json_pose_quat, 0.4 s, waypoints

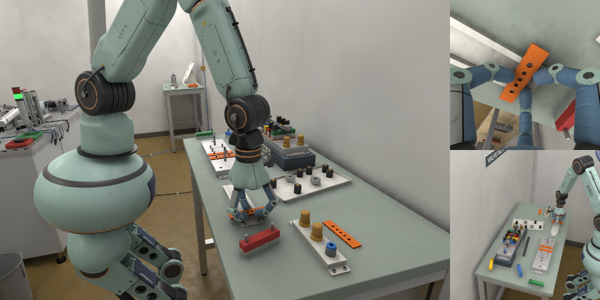R 292 -295 12, 0 -1 -100, 3 -100 1, 26, tips 0 -23 132, 17 11 131, -17 11 131. Base. Camera 116 -816 390, 21 91 -35, 97 -24 -4
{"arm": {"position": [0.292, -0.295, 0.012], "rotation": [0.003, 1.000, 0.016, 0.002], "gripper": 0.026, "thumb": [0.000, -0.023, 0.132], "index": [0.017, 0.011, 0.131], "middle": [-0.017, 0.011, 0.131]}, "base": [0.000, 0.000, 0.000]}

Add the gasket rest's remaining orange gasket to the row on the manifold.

{"arm": {"position": [0.292, -0.293, 0.027], "rotation": [0.003, 0.999, 0.034, 0.002], "gripper": 0.011, "thumb": [0.000, -0.019, 0.130], "index": [0.015, 0.008, 0.130], "middle": [-0.015, 0.008, 0.130]}}
